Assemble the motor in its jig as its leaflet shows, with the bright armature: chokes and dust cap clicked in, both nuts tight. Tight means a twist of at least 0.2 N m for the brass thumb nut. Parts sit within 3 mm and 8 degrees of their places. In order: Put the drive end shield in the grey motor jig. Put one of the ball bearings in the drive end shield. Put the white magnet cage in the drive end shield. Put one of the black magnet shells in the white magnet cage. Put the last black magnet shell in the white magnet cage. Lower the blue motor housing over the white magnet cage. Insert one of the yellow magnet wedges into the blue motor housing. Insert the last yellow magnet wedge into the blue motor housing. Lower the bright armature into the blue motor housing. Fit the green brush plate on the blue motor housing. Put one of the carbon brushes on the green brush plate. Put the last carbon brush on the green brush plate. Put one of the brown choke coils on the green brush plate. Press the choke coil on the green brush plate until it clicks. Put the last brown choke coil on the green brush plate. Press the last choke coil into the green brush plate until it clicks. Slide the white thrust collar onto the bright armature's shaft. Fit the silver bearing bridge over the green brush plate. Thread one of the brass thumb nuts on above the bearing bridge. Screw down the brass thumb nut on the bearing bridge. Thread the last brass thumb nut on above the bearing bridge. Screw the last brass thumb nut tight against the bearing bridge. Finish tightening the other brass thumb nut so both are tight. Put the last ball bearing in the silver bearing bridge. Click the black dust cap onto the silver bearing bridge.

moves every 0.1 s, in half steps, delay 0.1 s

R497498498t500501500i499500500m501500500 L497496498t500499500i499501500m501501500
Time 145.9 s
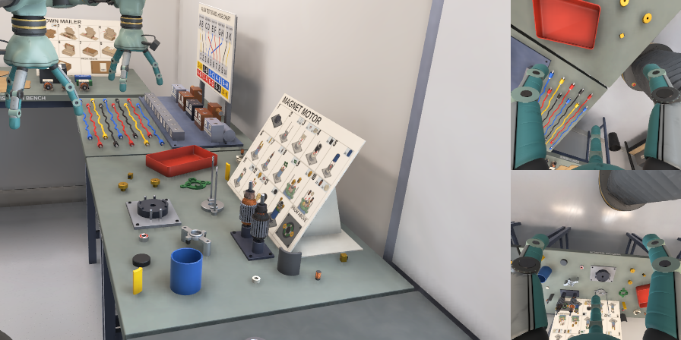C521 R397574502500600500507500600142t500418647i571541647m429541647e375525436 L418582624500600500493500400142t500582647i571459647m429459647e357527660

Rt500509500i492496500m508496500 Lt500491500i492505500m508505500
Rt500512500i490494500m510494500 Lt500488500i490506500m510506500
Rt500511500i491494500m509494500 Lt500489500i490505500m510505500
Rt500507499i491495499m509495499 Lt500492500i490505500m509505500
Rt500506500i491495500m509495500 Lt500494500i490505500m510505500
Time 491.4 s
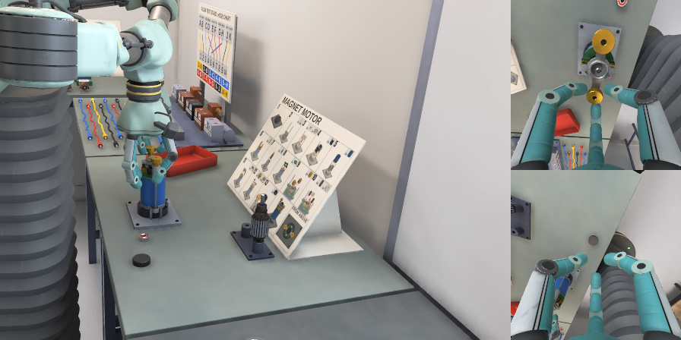C521 R455595477500600500402500481030t500477647i520511647m481511646e434527410 L445604547500600501446501416031t500523646i521488647m480488647e436516610

hold
hold
hold
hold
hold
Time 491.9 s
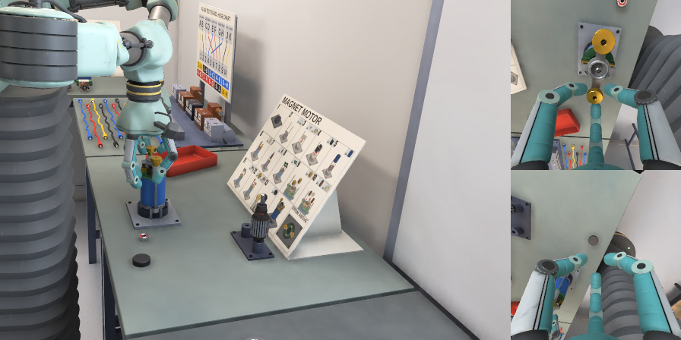C521 R455595477500600500402500481030t500477647i520511647m481511646e434527410 L445604547500600501446501416031t500523646i521488647m480488647e436516610

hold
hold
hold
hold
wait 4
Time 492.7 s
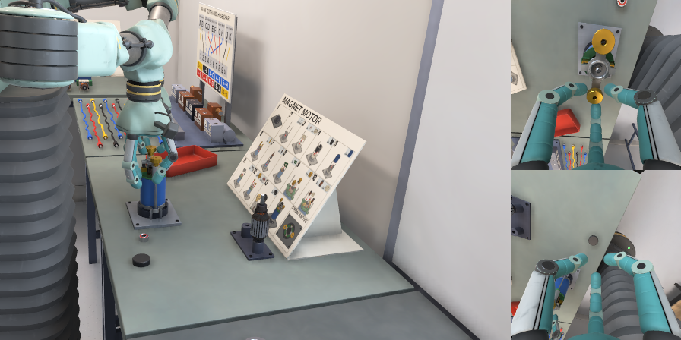C521 R455595477500600500402500481030t500477647i520511647m481511646e434527410 L445604547500600501446501416031t500523646i521488647m480488647e436516610

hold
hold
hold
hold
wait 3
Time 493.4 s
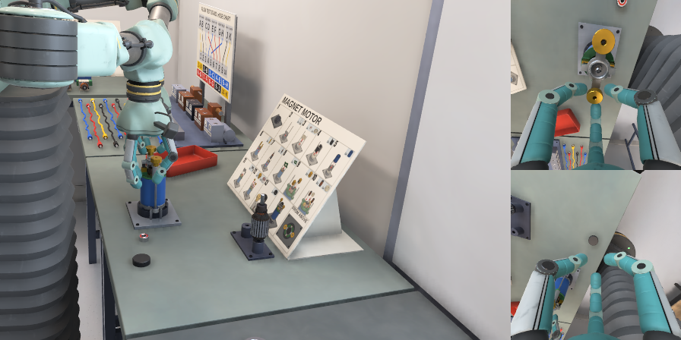C521 R455595477500600500402500481030t500477647i520511647m481511646e434527410 L445604547500600501446501416031t500523646i521488647m480488647e436516610

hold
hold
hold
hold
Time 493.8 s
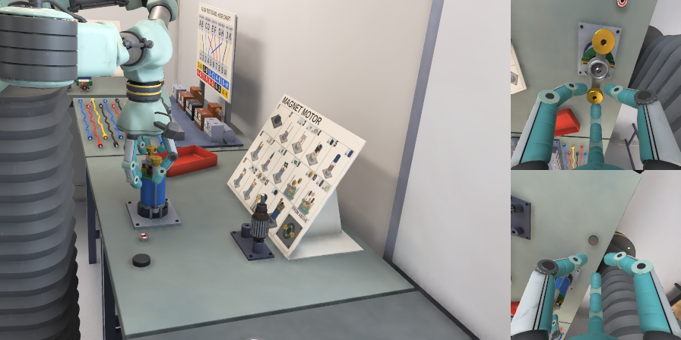C521 R455595477500600500402500481030t500477647i520511647m481511646e434527410 L445604547500600501446501416031t500523646i521488647m480488647e436516610

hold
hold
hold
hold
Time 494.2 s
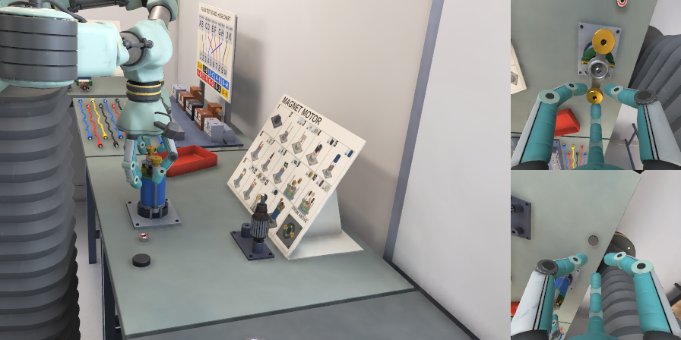C521 R455595477500600500402500481030t500477647i520511647m481511646e434527410 L445604547500600501446501416031t500523646i521488647m480488647e436516610

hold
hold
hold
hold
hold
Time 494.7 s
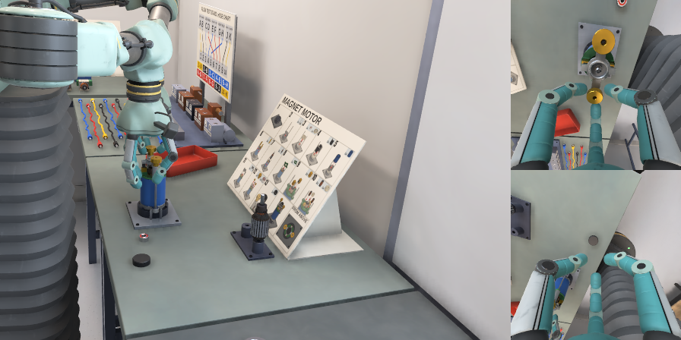C521 R455595477500600500402500481030t500477647i520511647m481511646e434527410 L445604547500600501446501416031t500523646i521488647m480488647e436516610

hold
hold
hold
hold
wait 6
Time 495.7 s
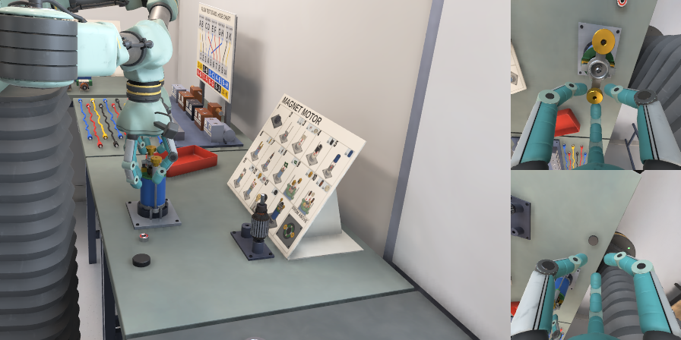C521 R455595477500600500402500481030t500477647i520511647m481511646e434527410 L445604547500600501446501416031t500523646i521488647m480488647e436516610

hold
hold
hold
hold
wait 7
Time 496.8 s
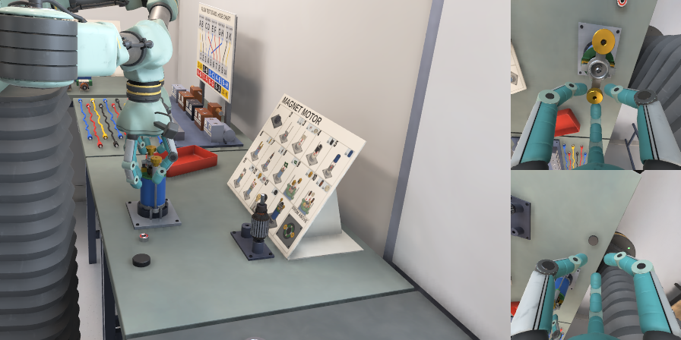C521 R455595477500600500402500481030t500477647i520511647m481511646e434527410 L445604547500600501446501416031t500523646i521488647m480488647e436516610

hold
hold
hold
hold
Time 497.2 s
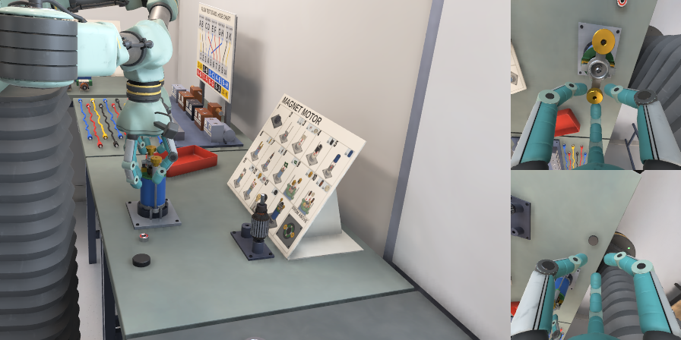C521 R455595477500600500402500481030t500477647i520511647m481511646e434527410 L445604547500600501446501416031t500523646i521488647m480488647e436516610

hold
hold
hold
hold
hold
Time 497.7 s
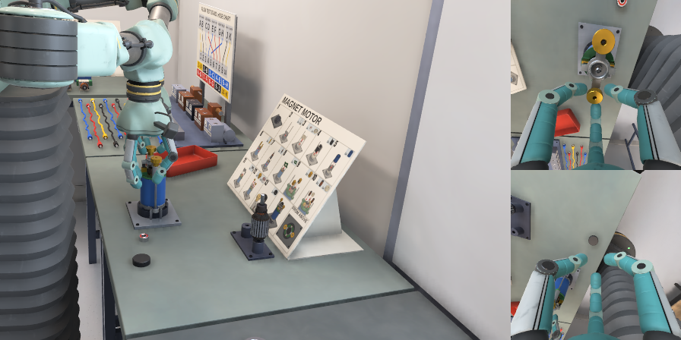C521 R455595477500600500402500481030t500477647i520511647m481511646e434527410 L445604547500600501446501416031t500523646i521488647m480488647e436516610

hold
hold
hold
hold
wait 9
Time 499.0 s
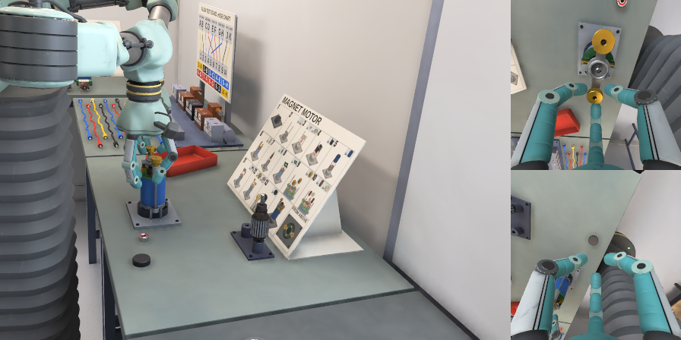C521 R455595477500600500402500481030t500477647i520511647m481511646e434527410 L445604547500600501446501416031t500523646i521488647m480488647e436516610

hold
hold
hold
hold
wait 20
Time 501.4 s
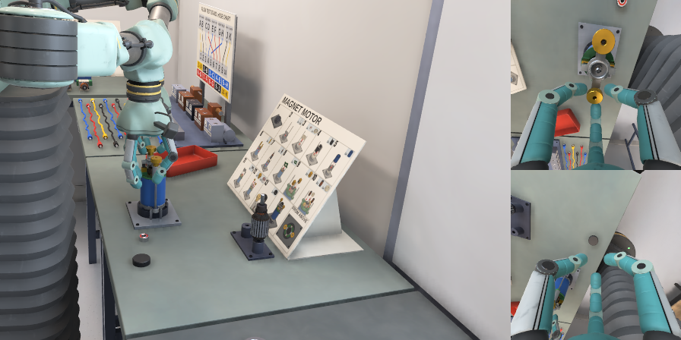C521 R455595477500600500402500481030t500477647i520511647m481511646e434527410 L445604547500600501446501416031t500523646i521488647m480488647e436516610

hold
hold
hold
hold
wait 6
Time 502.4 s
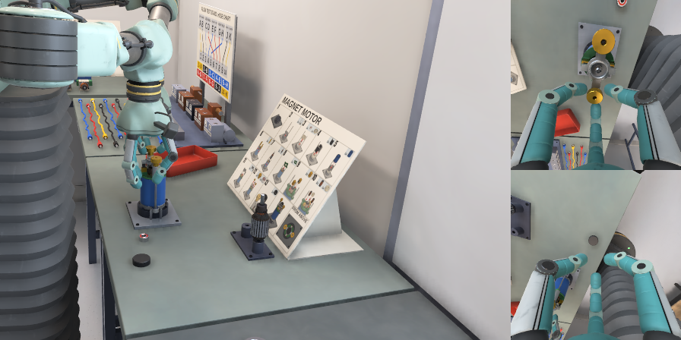C521 R455595477500600500402500481030t500477647i520511647m481511646e434527410 L445604547500600501446501416031t500523646i521488647m480488647e436516610

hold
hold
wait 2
L499496502
L499482502
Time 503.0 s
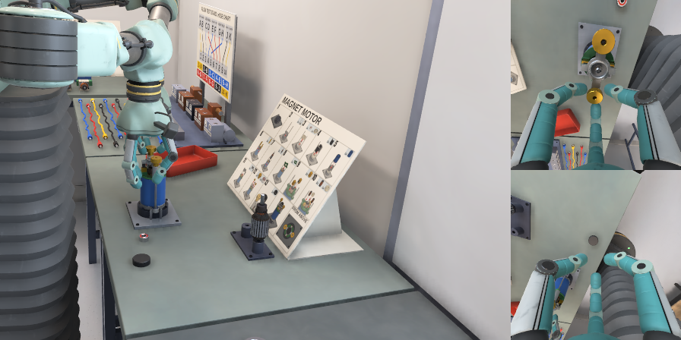C521 R455595477500600500402500481030t500477647i520511647m481511646e434527410 L445604547500600501446501416031t500523646i521488647m480488647e436516610

L499466502498498499500
L497448500498490499500
L497442498500476500500t500501500i501500500m499500500
L500454493500450500500
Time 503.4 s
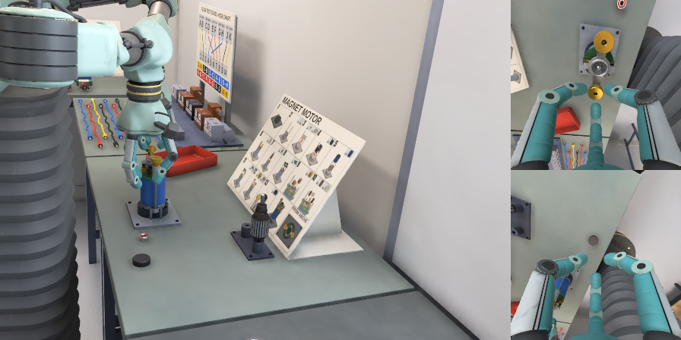C521 R455595477500600500402500481030t500477647i520511647m481511646e434527410 L446600547500600501447500415031t500523646i521488647m480488647e435514611

L502472490500424500500
L503488485500404500500
L504494483500392500500
L505496482500386500500
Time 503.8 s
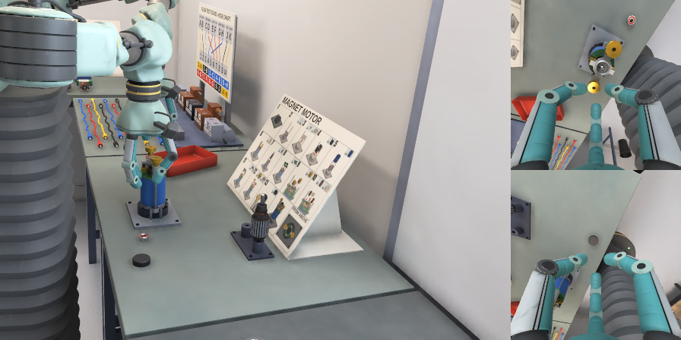C521 R455595477500600500402500481030t500477647i520511647m481511646e434527410 L446594546500600501480501402033t500524646i521488647m479488647e435512611

L505496482500384500500
L504498481500384500500
L505498482500384500500
L505498482500384500500
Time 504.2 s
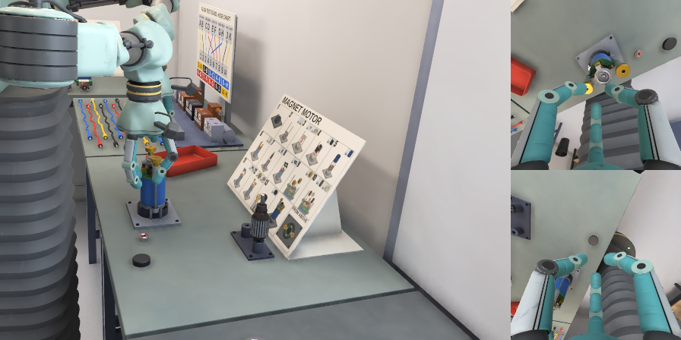C521 R455595477500600500402500481030t500477647i520511647m481511646e434527410 L447594542499600500543501410033t500524646i521488647m479488647e436515609

L504498483500384500500
L504498483501384498500
L503498482500384500500
L504498481500384500500
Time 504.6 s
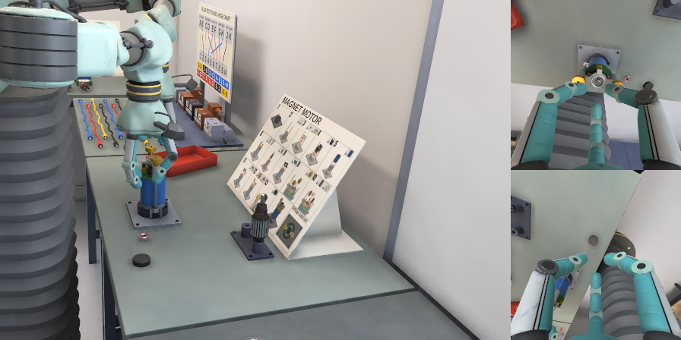C521 R455595477500600500402500481030t500477647i520511647m481511646e434527410 L449594539499600500589501454033t500524646i521488647m479488647e438519607

L505498482498384499500
L505498482500384500500
L505498482501384498500
L503498482500382500500
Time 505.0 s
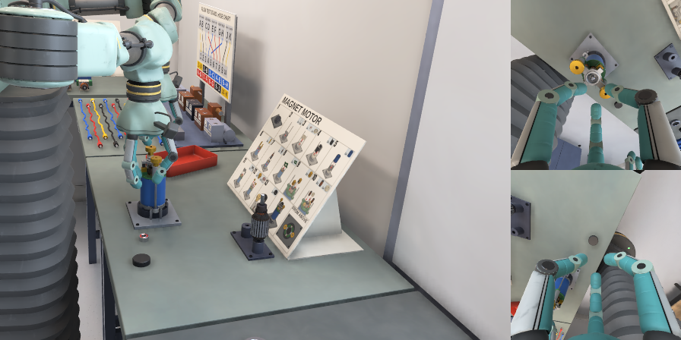C521 R455595477500600500402500481030t500477647i520511647m481511646e434527410 L450594536499600499598501517033t500524646i521488647m479488647e439524605

L503498482500382500500
L504498483500384500500
L505498482500386500500
L504500483500390500500
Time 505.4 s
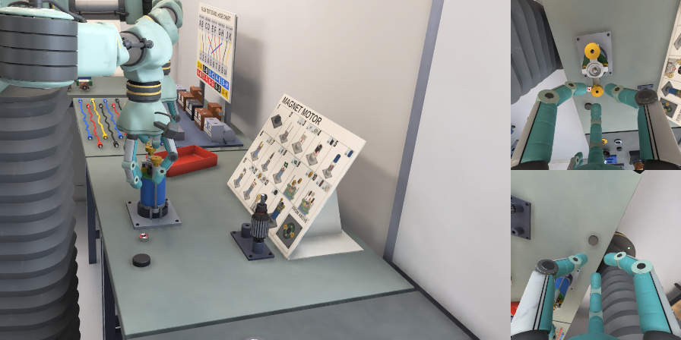C521 R455595477500600500402500481030t500477647i520511647m481511646e434527410 L451594533500600499567501574033t500524646i521488647m479488647e440528602

L503504485500400500500
L502514490500422500500
L500522493501448498500
L500520497501472498500
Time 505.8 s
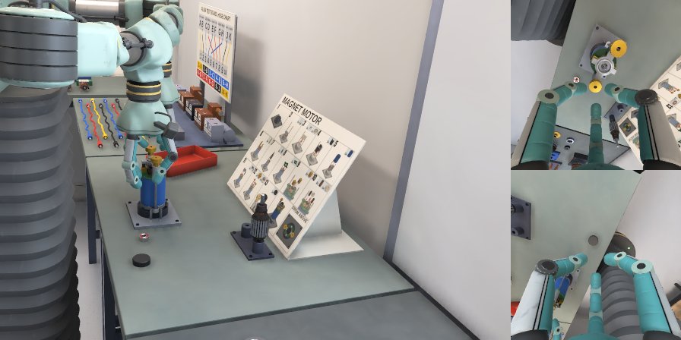C521 R455595477500600500402500481030t500477647i520511647m481511646e434527410 L452596530500600499513501599033t500524646i521488647m479488647e441534599

hold
hold
hold
hold
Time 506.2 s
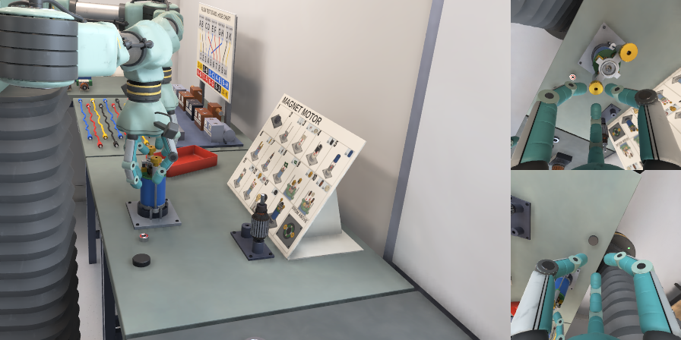C521 R455595477500600500402500481030t500477647i520511647m481511646e434527411 L452598529500600500505500600033t500524646i521488647m479488647e441536599

hold
hold
hold
hold
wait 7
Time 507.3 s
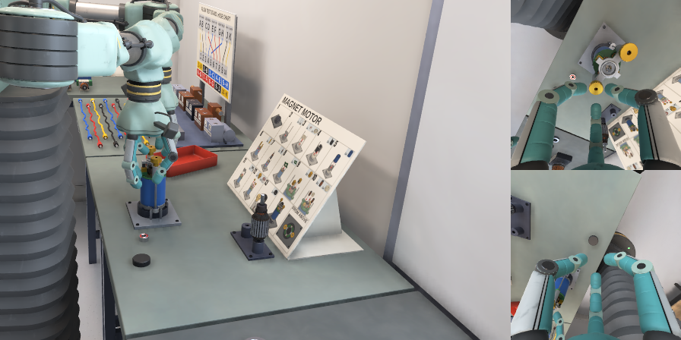C521 R455595477500600500402500481030t500477647i520511647m481511646e434527410 L452598529500600500505500600033t500524646i521488647m479488647e441536599

hold
hold
hold
hold
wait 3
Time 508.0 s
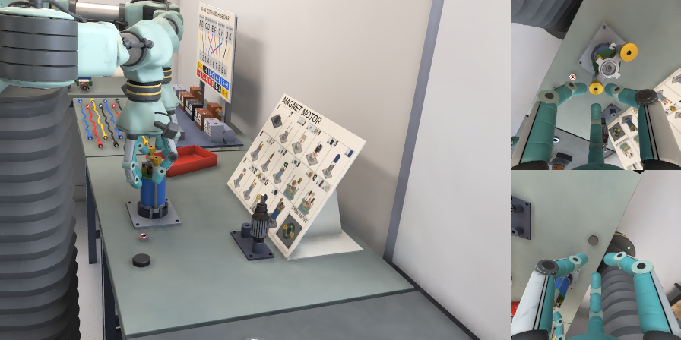C521 R455595477500600500402500481030t500477647i520511647m481511646e434527410 L452598529500600500505500600033t500524646i521488647m479488647e441536599

hold
hold
hold
hold
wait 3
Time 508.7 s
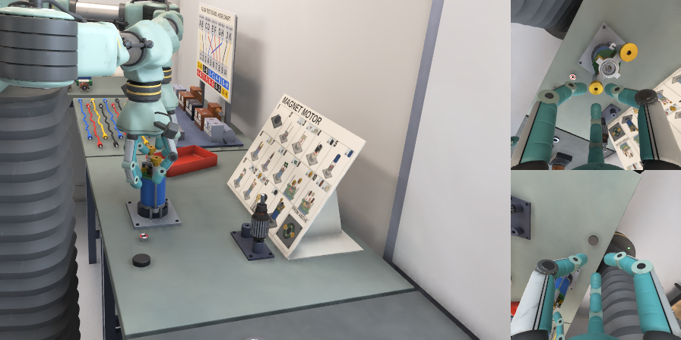C521 R455595477500600500402500481030t500477647i520511647m481511646e434527410 L452598529500600500505500600033t500524646i521488647m479488647e441536599

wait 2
L496504502
L496512502
L496522502
L496526502
L496526502
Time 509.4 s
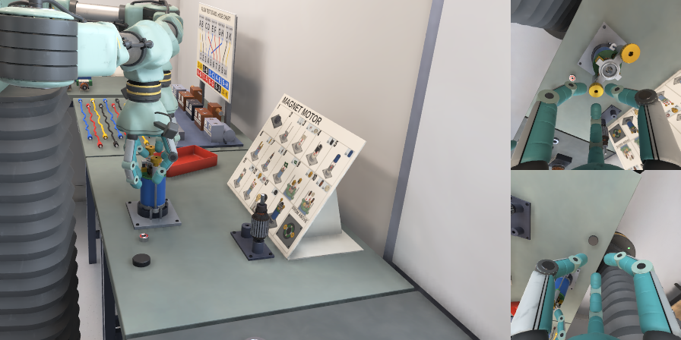C521 R455595477500600500402500481030t500477647i520511647m481511646e434527410 L452601530500600500505500600033t500524646i521488647m479488647e441538599

L496520502
hold
L499504502
hold
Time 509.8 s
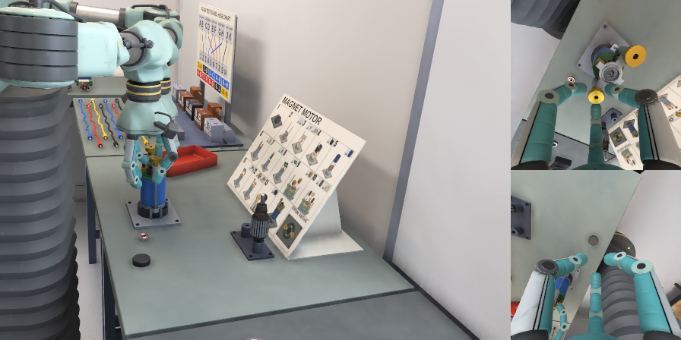C521 R455595477500600500402500481030t500477647i520511647m481511646e434527410 L452604530500600500505500600033t500524646i521488647m479488647e441540599

Lt500497501i496502500m504502500
Lt500496500i495502500m505502500
Lt500495500i495502500m505502500
Lt500495500i495503500m505503500
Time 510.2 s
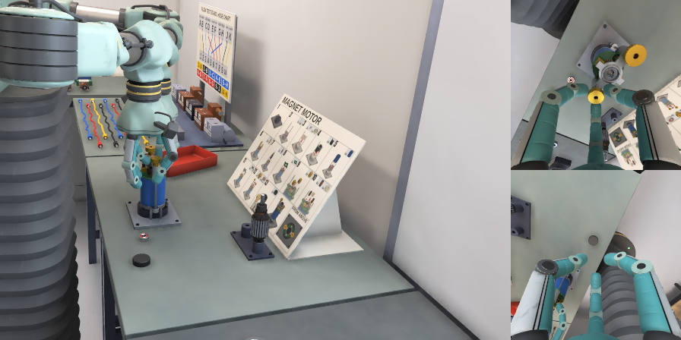C521 R455595477500600500402500481030t500477647i520511647m481511646e434527410 L452604530500600500505500600024t500520647i517490647m483490647e441540599

Lt500495500i495503500m505503500
Lt500499499i497502499m502501499
Lt500496497i493504496m506504496
Lt500493496i491505494m509505494
Lm509505495
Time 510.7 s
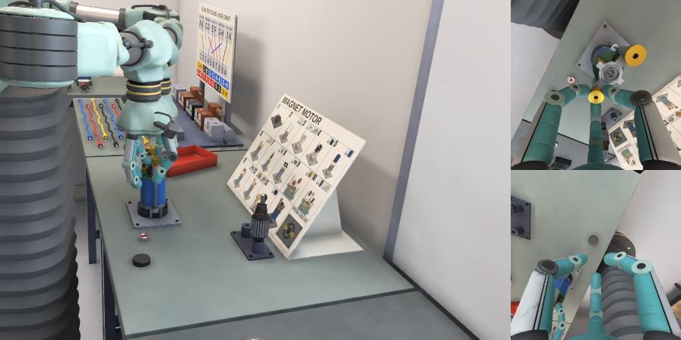C521 R455595477500600500402500481030t500477647i520511647m481511646e434527410 L452604530500600500505500600022t500519647i516491647m484491647e441540599

Li492504496m508505496
L496496502
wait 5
L496494502
hold
hold
L497496500498536499500
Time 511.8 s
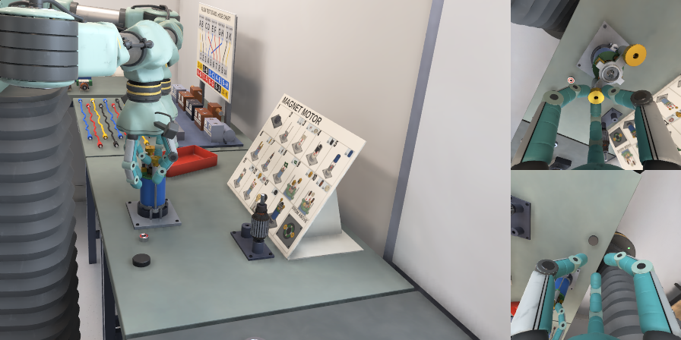C521 R455595477500600500402500481030t500477647i520511647m481511646e434527410 L452604530500600500505500600020t500519646i516491646m485491646e441540599

L497496500498572499500
L499496502500600500500
L499494502500610500500
L497496500500614500500i494508497m509502497
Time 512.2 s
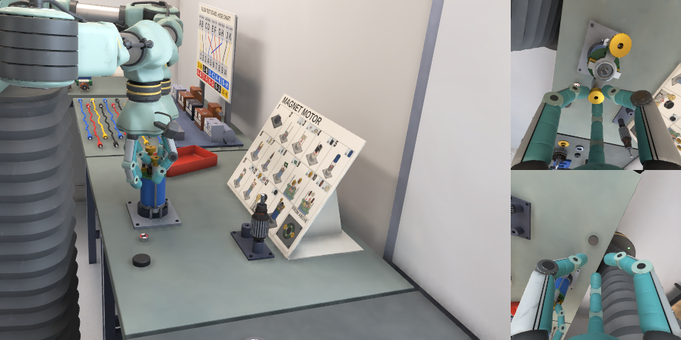C521 R455595477500600500402500481030t500477647i520511647m481511646e434527410 L452604530500600500541500591020t500518646i514489646m483493646e441537599

L497494500500614500500t500494498i495509497m510501497
L497496500500614500500
L498496503500608500500
L498496503500580500500m510500496
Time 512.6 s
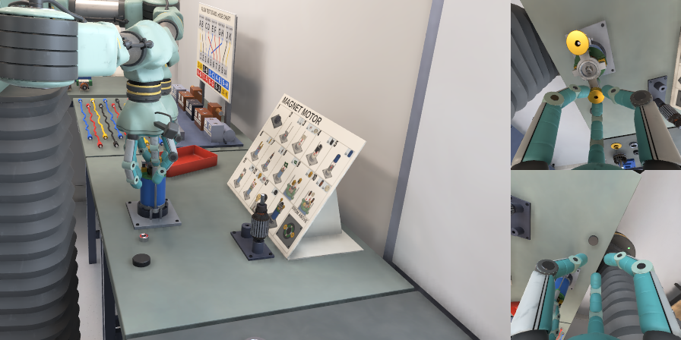C521 R455595477500600500402500481030t500477647i520511647m481511646e434527410 L452604529500600500587500549020t500518646i515490647m484493647e441532598

hold
hold
Li494509496
hold
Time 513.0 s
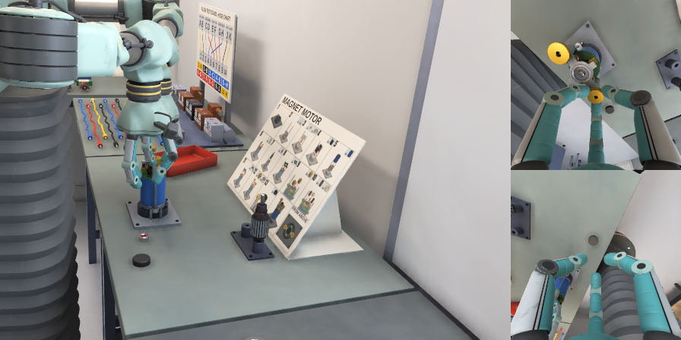C521 R455595477500600500402500481030t500477647i520511647m481511646e434527410 L452604530499600500597501524020t500518646i515490647m485492647e441530598

hold
hold
L497496500498508499500t500488494i486513490m517505491
L497498500498520499500t500479489i475519481m527512482
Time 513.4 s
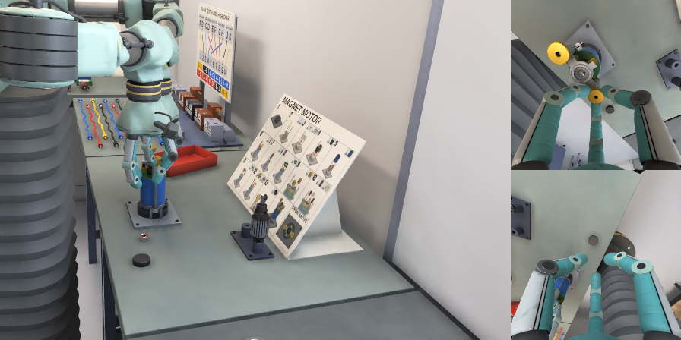C521 R455595477500600500402500481030t500477647i520511647m481511646e434527411 L452604530500600500597500524020t500518646i515491647m485492647e441530598

L497496500498556499500t500474485i470522475m532515476
L496496502501594498500t500475485m532515476
L496496502501622498500
L497496500500636500500
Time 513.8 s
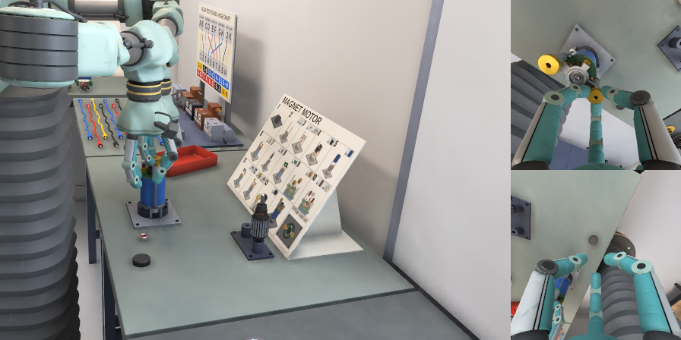C521 R455595477500600500402500481030t500477647i520511647m481511646e434527411 L452604530500600500598500481018t500517646i515491646m486492646e441527597

L499496502500640500500i470522475
L499496502500634500500
L498496503500598500500
hold
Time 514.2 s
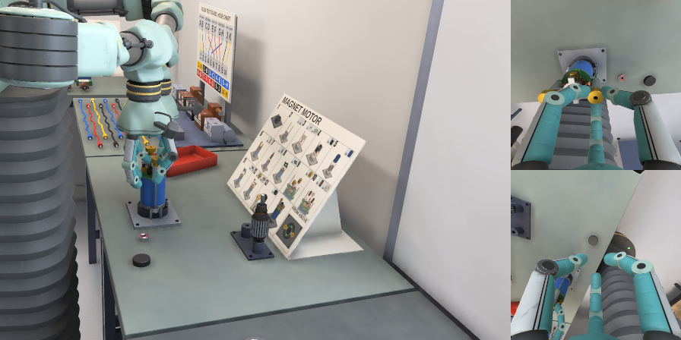C521 R455595477500600500402500481030t500477647i520511647m481511646e434527410 L452604530500600500566500425018t500517646i515491646m486492646e441523596

hold
hold
hold
hold
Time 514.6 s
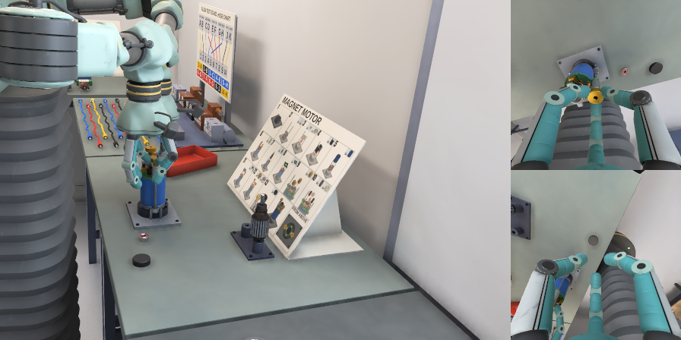C521 R455595477500600500402500481030t500477647i520511647m481511646e434527411 L452604530499600500554500416018t500517646i515491646m486492646e441522595

L497496500498538499500
L497496500498574499500i471522475m532514476
L497496500500602500500
L497496500500606500500
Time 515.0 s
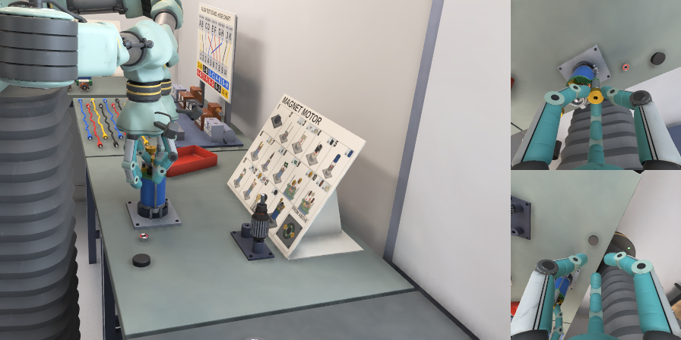C521 R455595477500600500402500481030t500477647i520511647m481511646e434527411 L452604530500600500526500403018t500517646i515491646m486492646e440520595

L499496502500578500500
L497496500500544500500
L497496500500518500500
hold
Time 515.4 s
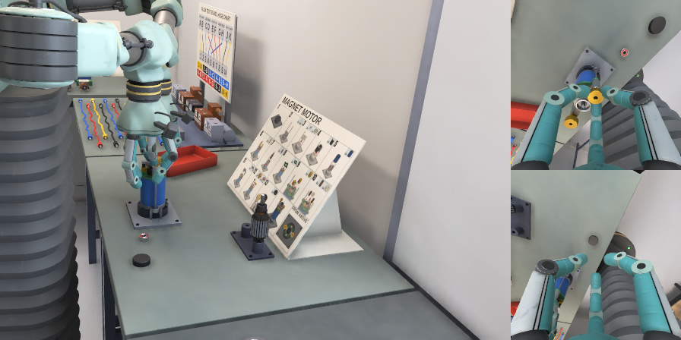C521 R455595477500600500402500481030t500477647i520511647m481511646e434527411 L452604530499600500492500400018t500517646i514491646m486492646e440519594

hold
Li471523475m533513476
L497496500500510500500
L497496500500526500500
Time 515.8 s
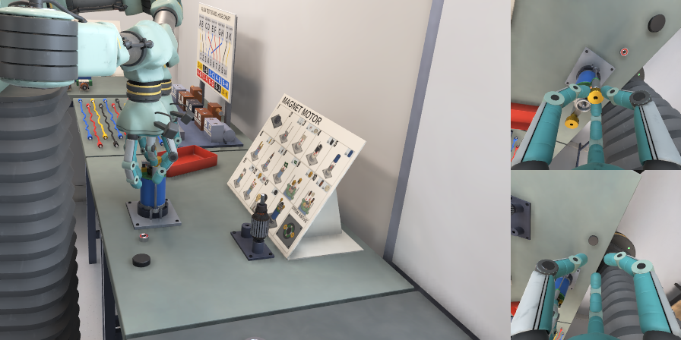C521 R455595477500600500402500481030t500477647i520511647m481511646e434527411 L452604530499600500492500400018t500517646i515491646m486492646e440519594

L499496502500532500500
L499496502498526499500
hold
hold
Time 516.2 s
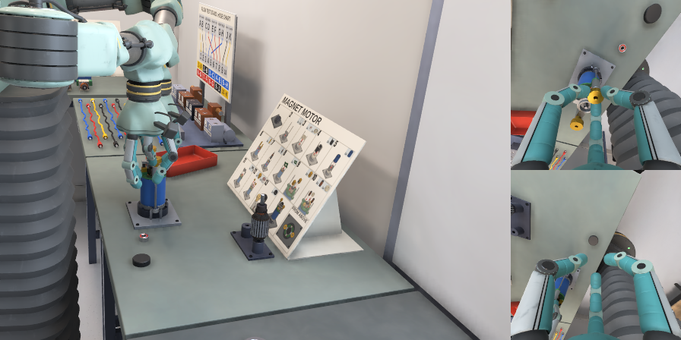C521 R455595477500600500402500481030t500477647i520511647m481511646e434527410 L452604530500600500477500403018t500517645i515491646m486492646e440518594

L497496500500502500500
hold
L497496500500504500500
L497496500500518500500
L497496500500532500500
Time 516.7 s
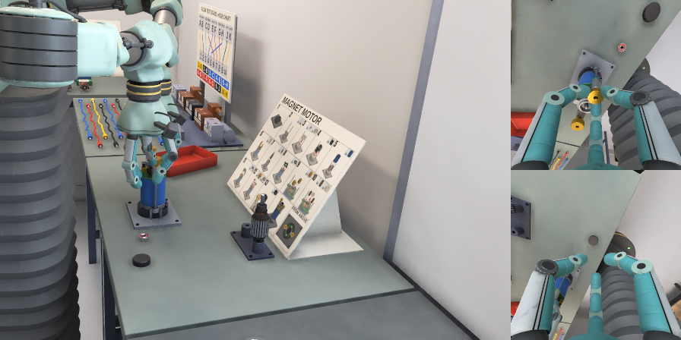C521 R455595477500600500402500481030t500477647i520511647m481511646e434527410 L452604530499600500476500403018t500517645i515491646m486492646e440518593

L497496500500530500500
hold
Li472524474m533512476
hold
